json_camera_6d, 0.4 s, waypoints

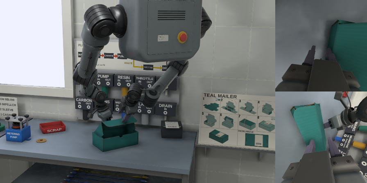R -79 129 1876, -34 61 71, -38 -78 49, 46. L -163 213 2021, 25 89 37, 51 20 -84, 39. Base. Camera 731, 1 -97 -23
{"right": {"position": [-0.079, 0.129, 1.876], "rotation": [-0.860, 0.109, -0.499, -0.384, -0.782, 0.491], "gripper": 0.046}, "left": {"position": [-0.163, 0.213, 2.021], "rotation": [0.821, -0.400, 0.407, 0.512, 0.201, -0.835], "gripper": 0.039}, "base": [0.000, 0.000, 0.000]}

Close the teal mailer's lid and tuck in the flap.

{"right": {"position": [-0.086, 0.156, 1.893], "rotation": [-0.859, 0.107, -0.500, -0.370, -0.804, 0.465], "gripper": 0.046}, "left": {"position": [-0.162, 0.216, 2.015], "rotation": [0.821, -0.399, 0.409, 0.513, 0.199, -0.835], "gripper": 0.040}, "base": [0.000, 0.000, 0.000]}
